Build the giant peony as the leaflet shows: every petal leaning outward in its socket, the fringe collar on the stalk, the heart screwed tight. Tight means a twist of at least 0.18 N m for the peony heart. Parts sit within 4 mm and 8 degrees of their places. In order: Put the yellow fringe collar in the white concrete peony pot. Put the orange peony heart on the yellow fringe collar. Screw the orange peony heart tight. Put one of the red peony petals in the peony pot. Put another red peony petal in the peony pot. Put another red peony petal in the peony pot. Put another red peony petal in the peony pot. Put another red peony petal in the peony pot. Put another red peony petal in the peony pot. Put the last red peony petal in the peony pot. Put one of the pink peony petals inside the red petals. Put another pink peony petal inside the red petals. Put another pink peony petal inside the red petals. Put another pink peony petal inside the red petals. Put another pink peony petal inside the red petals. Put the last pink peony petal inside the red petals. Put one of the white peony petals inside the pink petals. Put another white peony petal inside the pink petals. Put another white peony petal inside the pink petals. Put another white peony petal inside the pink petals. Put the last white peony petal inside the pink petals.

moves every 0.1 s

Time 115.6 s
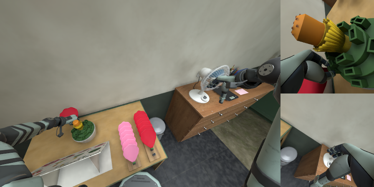C545 R584575327501600500504500600081t513490603i518589604m503590605r489590602e538508260 L370672341483597516437502422004t513471604i513448605m505462553r492464547e380575270

hold
Lt502490497i502510497
L501499499t501497499i501504499
Lt500501500i500499500
hold
Lt500501500i500499500
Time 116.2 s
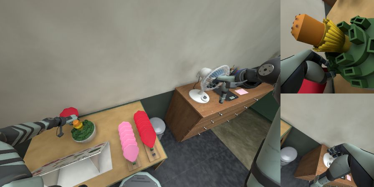C545 R584575327501600500504500600081t513490603i518589604m503590605r489590602e538508260 L370672341483597516437502422006t513473604i513446605m505462553r492464547e380575270

L501498499t500501500
L501496499t500503500i500497500
L501493499t500508500i500493500m500501502r500501502
L501486499t500511500i499490500m500500505r500501504
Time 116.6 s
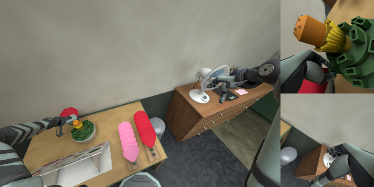C545 R584575327501600500504500600081t513490603i518589604m503590605r489590602e538508260 L370671341483597516437502422011t512476604i513443605m505462553r492464548e379574269

L501478499t500513500i500489500m500500505r500502505
L502469499m500500505r500501505
L502466500i500496500m500501504r500501504e496481487
L501472504m500501504r500500503e499486493
